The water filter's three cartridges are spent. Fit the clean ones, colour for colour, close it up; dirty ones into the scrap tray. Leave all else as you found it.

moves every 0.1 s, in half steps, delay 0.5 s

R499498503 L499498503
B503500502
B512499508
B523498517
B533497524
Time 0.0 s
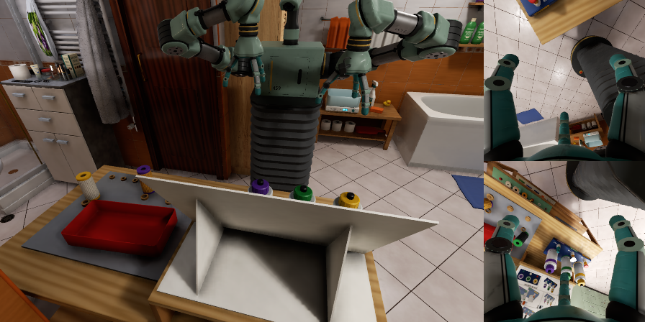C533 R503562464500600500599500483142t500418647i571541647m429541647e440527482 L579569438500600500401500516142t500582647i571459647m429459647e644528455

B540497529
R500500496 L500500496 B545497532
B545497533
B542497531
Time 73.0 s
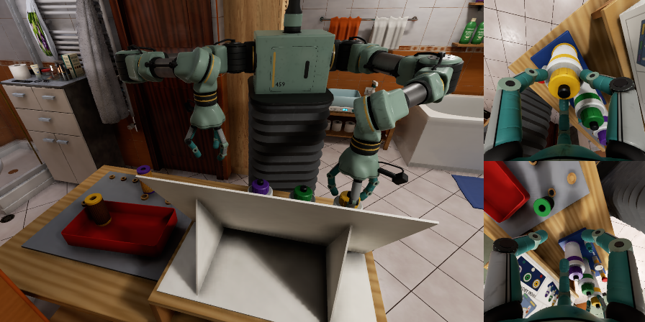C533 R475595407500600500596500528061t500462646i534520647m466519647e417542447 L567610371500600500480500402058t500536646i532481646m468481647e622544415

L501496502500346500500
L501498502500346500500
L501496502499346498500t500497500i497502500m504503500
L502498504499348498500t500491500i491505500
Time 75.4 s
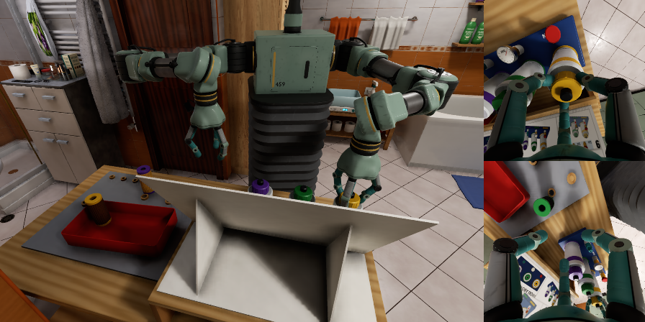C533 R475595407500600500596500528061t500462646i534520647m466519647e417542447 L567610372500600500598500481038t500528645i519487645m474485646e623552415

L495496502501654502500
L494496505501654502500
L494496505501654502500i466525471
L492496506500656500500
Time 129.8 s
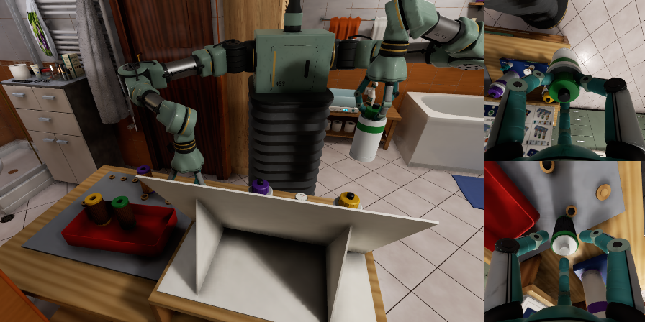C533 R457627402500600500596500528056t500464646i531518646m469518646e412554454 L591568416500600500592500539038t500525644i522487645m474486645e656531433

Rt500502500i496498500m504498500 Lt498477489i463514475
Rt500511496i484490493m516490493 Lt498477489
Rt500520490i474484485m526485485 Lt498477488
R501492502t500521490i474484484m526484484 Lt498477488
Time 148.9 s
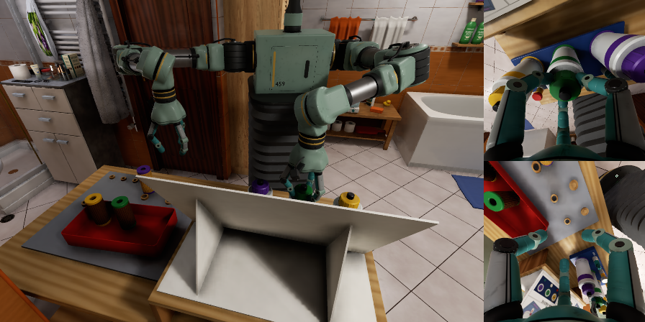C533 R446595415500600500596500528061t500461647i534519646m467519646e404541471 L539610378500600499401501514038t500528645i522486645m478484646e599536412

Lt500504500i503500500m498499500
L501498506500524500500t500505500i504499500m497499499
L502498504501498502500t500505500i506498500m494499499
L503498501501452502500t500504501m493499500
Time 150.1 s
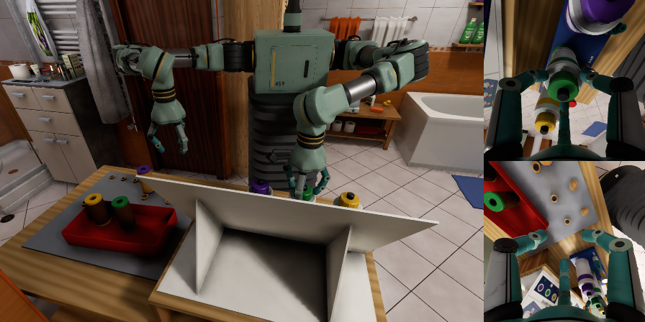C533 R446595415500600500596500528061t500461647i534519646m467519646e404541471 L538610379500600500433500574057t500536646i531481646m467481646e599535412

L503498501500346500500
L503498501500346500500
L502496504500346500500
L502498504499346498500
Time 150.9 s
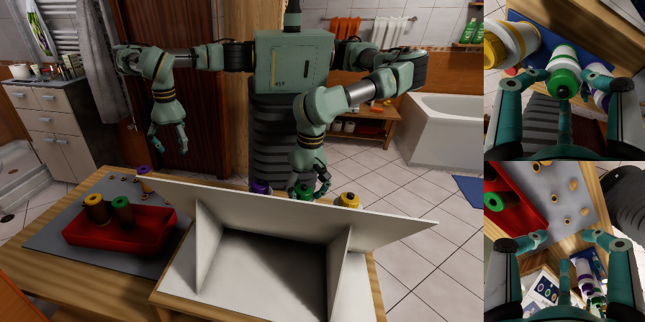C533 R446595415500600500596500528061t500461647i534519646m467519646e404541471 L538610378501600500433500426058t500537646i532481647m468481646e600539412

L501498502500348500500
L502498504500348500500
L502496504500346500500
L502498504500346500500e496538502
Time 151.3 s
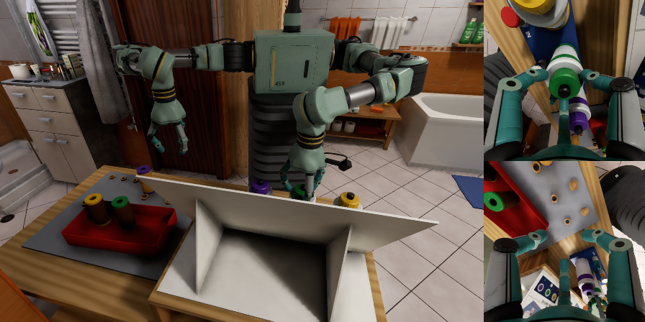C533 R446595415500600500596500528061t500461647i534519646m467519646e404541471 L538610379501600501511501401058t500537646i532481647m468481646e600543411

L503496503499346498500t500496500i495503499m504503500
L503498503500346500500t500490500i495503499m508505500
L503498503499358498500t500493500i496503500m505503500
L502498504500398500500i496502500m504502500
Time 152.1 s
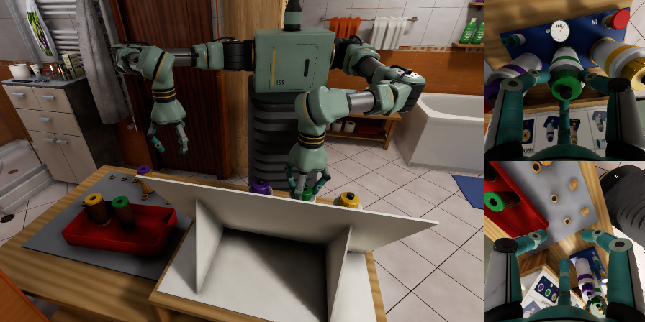C533 R446595415500600500596500528061t500461647i534519646m467519646e404541471 L538610379499600501598500521048t500531647i528483646m473484646e601552412

Lt500462478i461522469m542526466
L502496504500510500500t500465480i465521473m539526469
L502496504500552500500t500467482i466520475m537525472
L501496502498596501500t500468483i468520476m536525473
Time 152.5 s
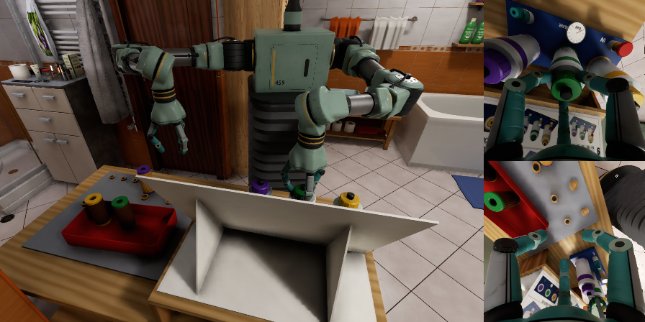C533 R446595415500600500596500528061t500461647i534519646m467519646e404541471 L538610378500600501585500552045t500531647i526485646m474483647e601555412

L501496502499630503500t500469483i468520477
L501496502501646502500
L501496502501652502500m536524474
L500496500500654500500
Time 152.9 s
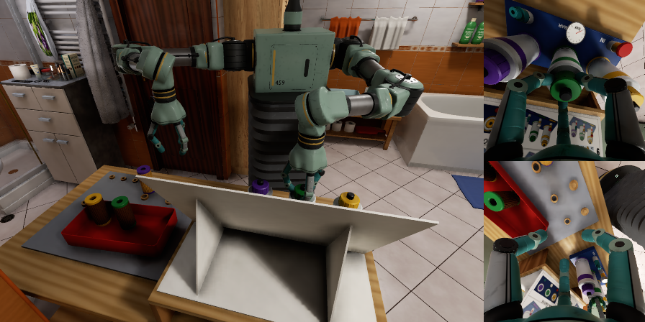C533 R446595415500600500596500528061t500461647i534519646m467519646e404541471 L539610379500600501586500550038t500528646i521487644m477483645e601555412

L498496501501654502500
L498496501501654502500m535525473
L498496501501654502500e489478500
Re502504495 L496496502501654502500
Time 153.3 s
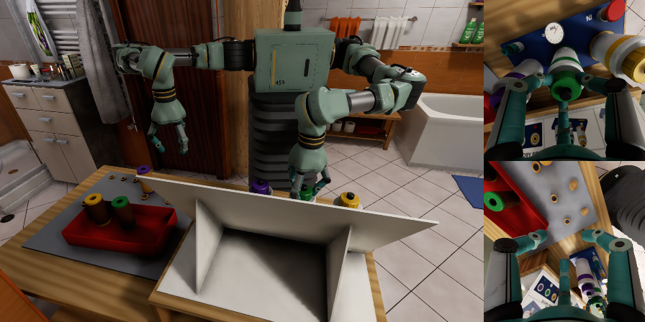C533 R446594415500600500596500528061t500461647i534519646m467519646e404541471 L539610379500600501599500486038t500528646i521487644m477484645e601551412

L496496502501654502500
L496496502501656502500t500467483i466519476
L495496504501656502500
L495496504501656502500i466520475m534527473
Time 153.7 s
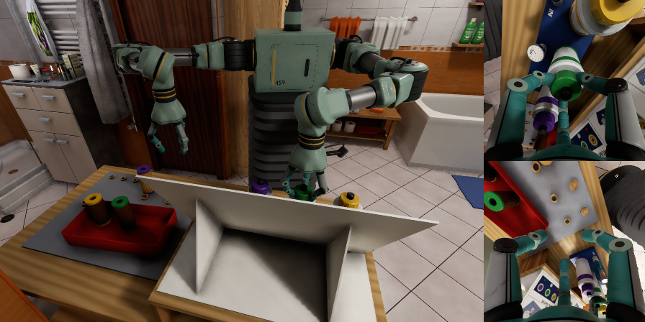C533 R446595415500600500596500528061t500461647i534519646m467519646e404541471 L539610379501600501556500417038t500528646i522488644m478484645e601546411

L495496504501656502500
L494496507501654502500t500468483i466520476m534527474
L494496507501654502500e494494501
L494496507501654502500t500469484i467519477
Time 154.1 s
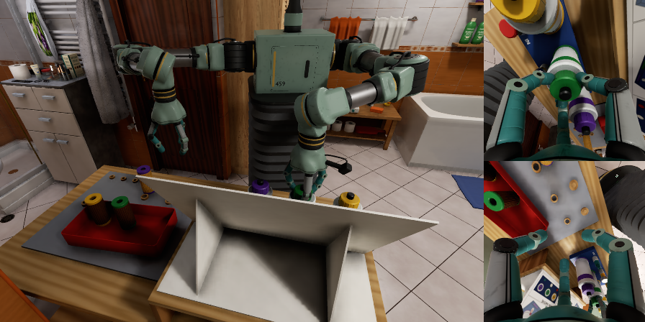C533 R446594415500600500596500528061t500461647i534519646m467519646e404541471 L539610378501600501476501403038t500528646i522487645m478483645e600542411

L495496509501656502500
L495496509500656500500m533527474
L497496508500656500500t500470484i468520477m532527475
L498496510502656499500t500478490i476515486m525518485
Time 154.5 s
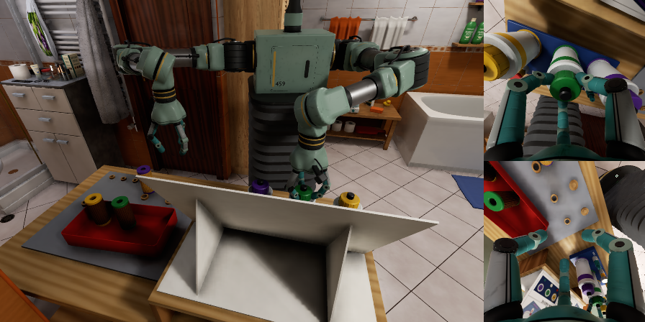C533 R446595415500600500596500528061t500461647i534519646m467519646e404541471 L539610378501600500412501452038t500528646i522487645m478483645e600538412

L498496510502656499500t500493498i493505497m508506497
L500496509502644499500t500501500i501500500m500499500
L501496508501604502500t500503500i502500500m499500500
Lt500504500i503500500m498500500
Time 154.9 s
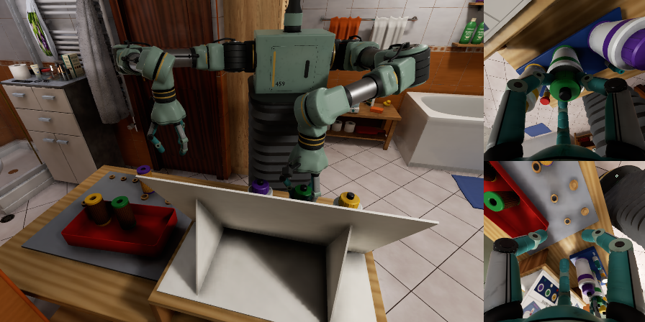C533 R446595414500600500596500528061t500461647i534519646m467519646e404541471 L539610378500600499406501534038t500527645i521486645m477483646e599537412

L502498505t500505500i504499500m497499500
L502498504500498500500t500505501i507498501m495499500
L502498504500452500500t500505501i508498501m494499500
L501498502500406500500m496500500
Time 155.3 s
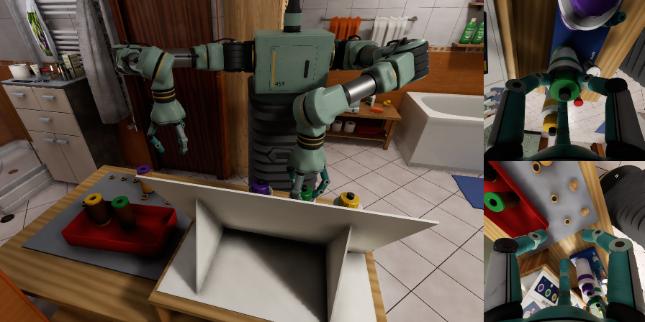C533 R445595415500600500596500528061t500461647i534519646m467519646e404541471 L538610378500600499460501592042t500528646i523485645m475481646e598534412

L503498501500370500500i503499500m498501500
L503498503500354500500
L503498503500350500500
L503498503500348500500e497520497
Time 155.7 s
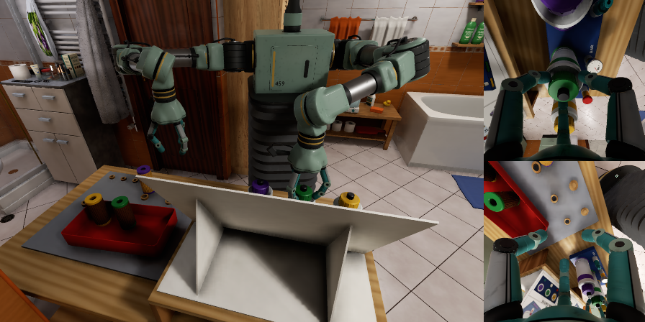C533 R446595415500600500596500528061t500461647i534519646m467519646e404541471 L538610379499600499473500596052t500534646i528483646m471481646e599534412

L502496504500346500500i500500501
L501496502499346498500
L502498504499346498500
L502498504499346498500
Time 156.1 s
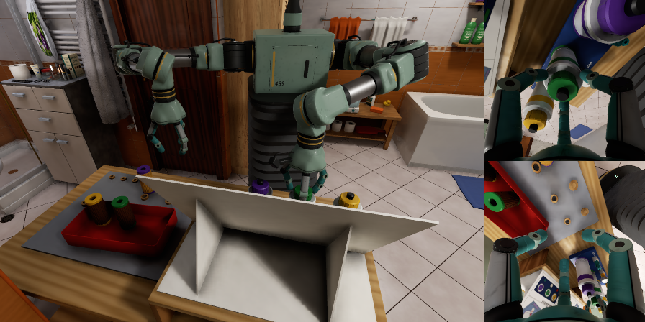C533 R446595415500600500596500528061t500461647i534519646m467519646e404541471 L538610379500600499419500559058t500536647i532481646m468481646e599535412

L503498503500346500500e499526498
L503496501498346501500
L503498503498346501500
L503496503500348500500
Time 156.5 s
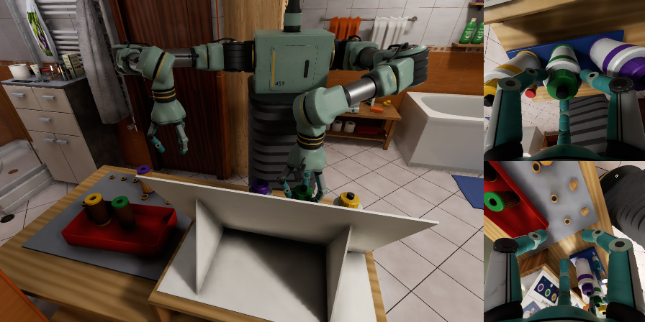C533 R446595415500600500596500528061t500461647i534519646m467519646e404541471 L538610379501600500402500479058t500536647i533481647m468481646e599537412

L503498503500348500500
L502498504500346500500e497532497
L502498504499346498500
L501496502499346498500
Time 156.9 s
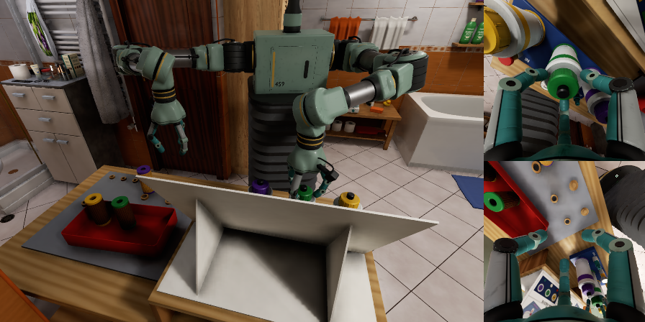C533 R446595415500600500596500528061t500461647i534519646m467519646e404541471 L538610379500600500450501413058t500536647i532481647m468481646e600540412

L503498503500346500500
L502498504500346500500
L503498503500346500500
L502498504500348500500t500495500i495503500m504502500
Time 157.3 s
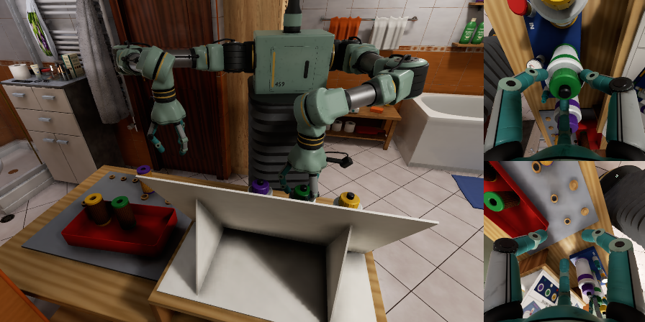C533 R446595415500600500596500528061t500461647i534519646m467519646e404541471 L538610379500600501531501405058t500536647i532481647m468481646e601544411

L502498504500348500500t500491500i492504500m507504500
L502498504500358500500t500489497i486508495m513508496
L502498504500398500500t500497500i497502500m502501500
L501496502500442500500t500498500i498502500m501501500
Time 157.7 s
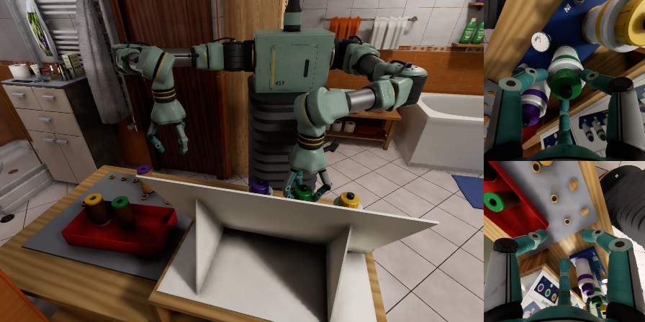C533 R446595415500600500596500528061t500461647i534519646m467519646e404541471 L538610379500600501591500459058t500536647i532481647m468481646e601548411

L502496504t500484494i483510493m518512492
L502496504500502500500t500470485i466519478m534522478
L502498504500548500500t500463478i460523467m541526467
L502496504500594500500t500464479i462523469m540526468
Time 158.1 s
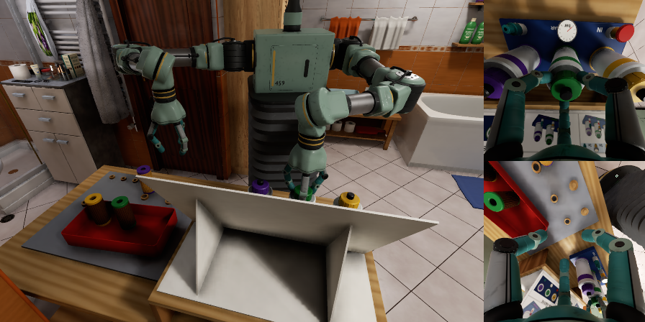C533 R446595415500600500596500528061t500461647i534519646m467519646e404541471 L538610378499600501593500538042t500530646i523486645m475484646e601553412

L501496502498630501500
L501496502499646503500i464524470e492474497
L501496502501652502500
L500496500501654502500
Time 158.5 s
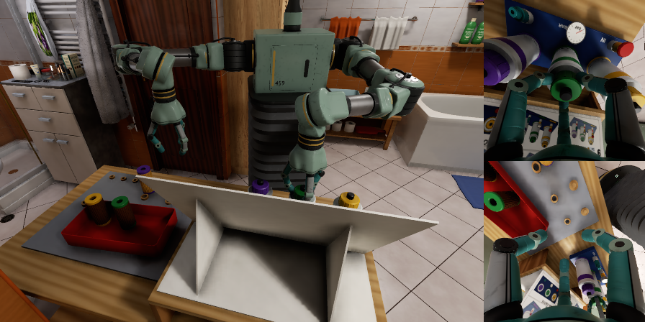C533 R446595415500600500596500528061t500461647i534519646m467519646e404541471 L538611379499600501586500550038t500528646i521487645m476485646e601554412

L500496500500654500500
L498496501501654502500
L498496501501654502500
L496496502501654502500
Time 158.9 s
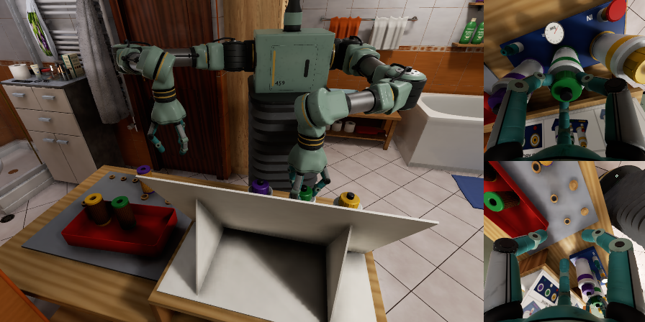C533 R446595415500600500596500528061t500461647i534519646m467519646e404541471 L539611379500600501599500486038t500528646i520487645m476485645e601551411

L496496502501654502500
L495496502501654502500
L495496502501656502500e492486501
L495496504501656502500m538527469
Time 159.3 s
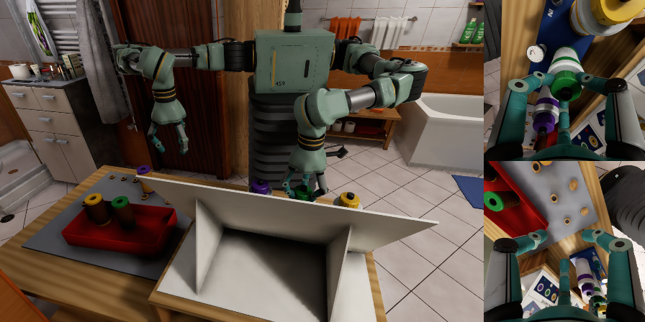C533 R446594415500600500596500528061t500461647i534519646m467519646e404541471 L539611379501600501556500417038t500528646i521487645m477485645e600546411

L495496504501656502500
L494496507501654502500
L494496507501654502500
L494496507501654502500
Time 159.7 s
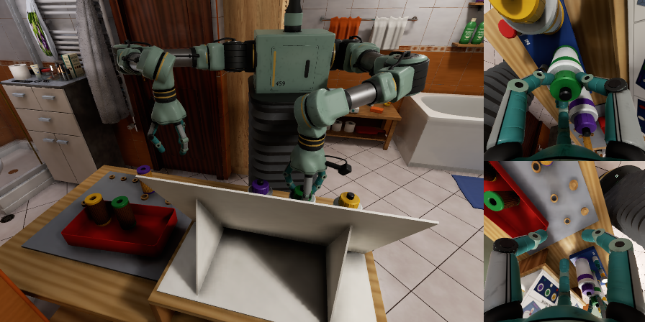C533 R446595415500600500596500528061t500461647i534519646m467519646e404541471 L539611378501600500477501403038t500528645i521487645m477484645e600542411

L495496509501656502500
L495496509500656500500
L498496510502656499500
L498496510502652499500
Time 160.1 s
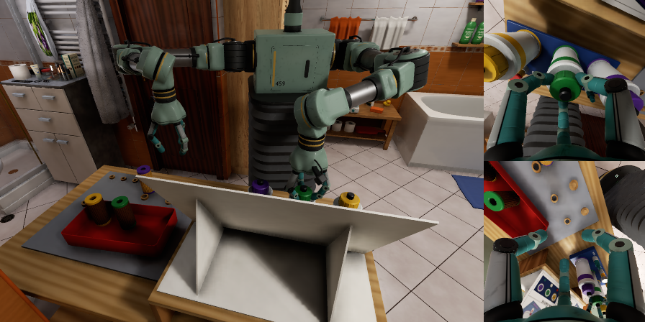C533 R446595414500600500596500528061t500461647i534519646m467519646e404541471 L539611378501600499412501453038t500527645i521487645m477484645e600539412

L498496510503642501500i464526469m538528468
L500496511503624501500
L500496511501586502500i467528470m541525468
Lt500466480i471531471m545520468
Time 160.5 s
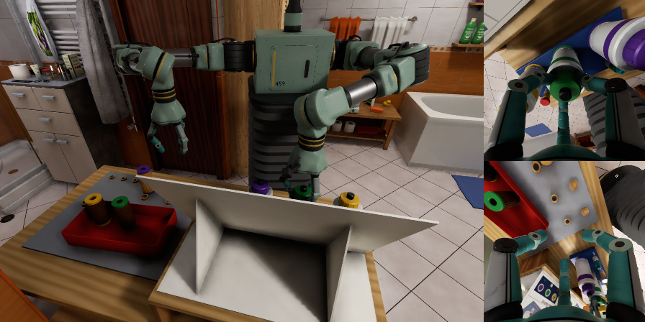C533 R446595414500600500596500528061t500461647i534519646m467519646e404541471 L539611378500600499406501534038t500527645i521486645m477484645e599536412

L506494513500522500500i476535472m548516468
L508494512i478537473m550514468
Lm550513468
Lt499466481i479539472m551512468
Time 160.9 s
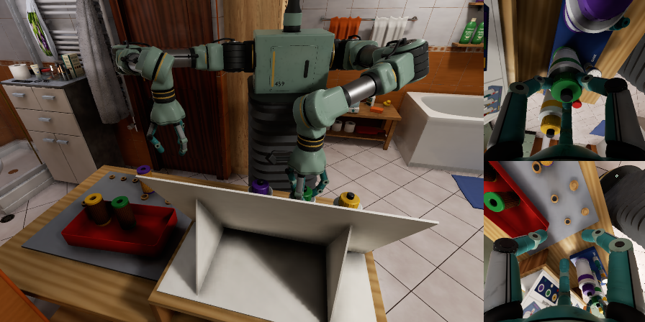C533 R445595414500600500596500528061t500461647i534519646m467519646e404541471 L538611377500600499453501588038t500527645i514481644m470491645e598534412

L507494510500504500500t499475488i480531479m540514477
L507494510500498500500t500492498i494508497m513503497
L508494512500490500500t500501500i501500500m499500500
L508496512500484500500t500502500i502499500m498499500
L506496508500480500500t500503500i501500499m497500500
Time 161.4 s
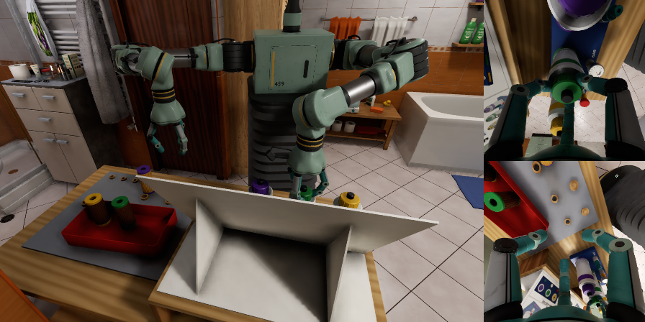C533 R445595414500600500596500528061t500461647i534519646m467519646e404541471 L538611378499600499464501593039t500527645i511479644m469493645e598534412

Lt500505500i502501499m496498500
L503496503502492499500t500506500i507500499m497495500
L502488504502506499500t500507501i514500500m498492501
L502472504500516500500t500505501i516500501m501492501
L502446504500524500500t500504501i513504502m501494501
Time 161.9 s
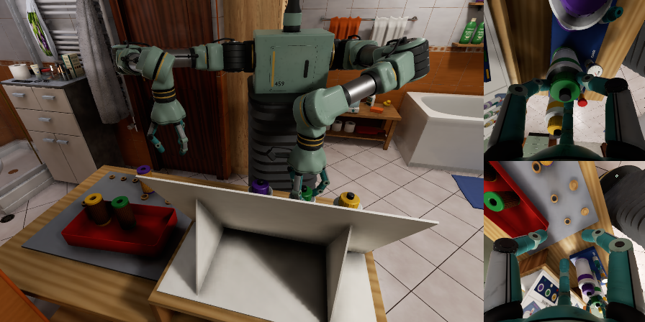C533 R446595415500600500596500528061t500461647i534519646m467519646e404541471 L538611378499600499459501591044t500529645i515476645m468492646e599534412

L495426504500526500500i506504501m501496500
L468422512500528500500i501504501m501498500
L435434521500528500500
L404460530500530500500
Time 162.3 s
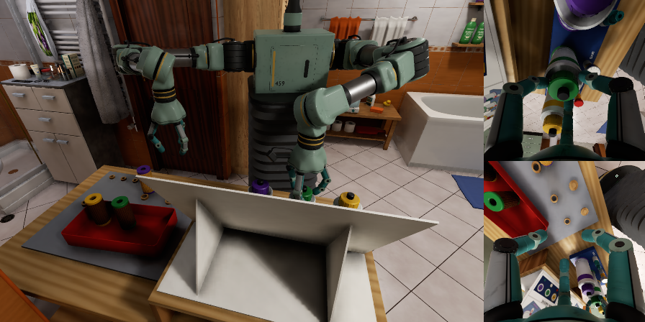C533 R446595415500600500596500528061t500461647i534519646m467519646e404541471 L538610379500600500455500589054t500535646i522476645m464488646e599534412

L386484534500530500500
L387502536500530500500
L400506532500528500500
L426506525498528501500
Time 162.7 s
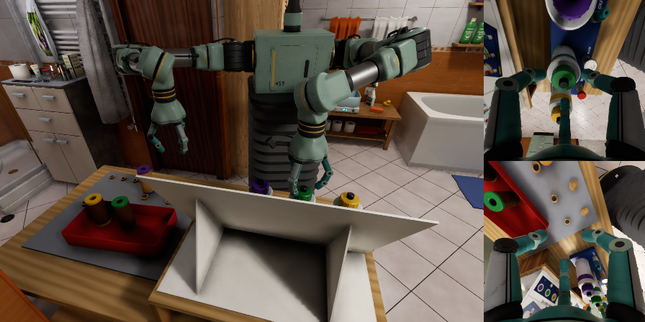C533 R446595415500600500596500528061t500461647i534519646m467519646e404541471 L537601379500600500467500594062t500539647i534479646m466481647e597527413

L451502518499526503500
L474500511499518503500
hold
L498498505500504500500
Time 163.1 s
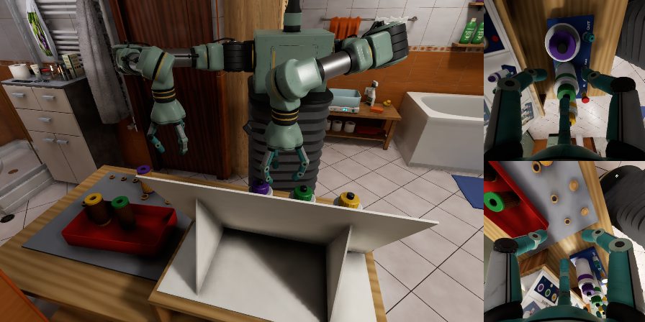C533 R445595415500600500596500528061t500461647i534519646m467519646e404541471 L520597383500600500483500599062t500539647i533480647m466481647e583526415

L500498504
hold
hold
hold
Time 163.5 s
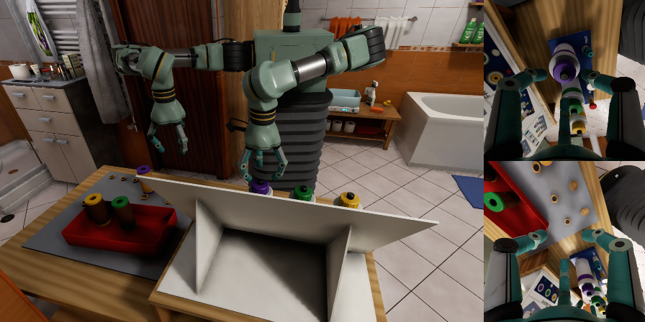C533 R446595415500600500596500528061t500461647i534519646m467519646e404541471 L510598386500600500497500600062t500539647i533480647m466481647e573527417

L503500503
L503508503
L504522505
L504542505
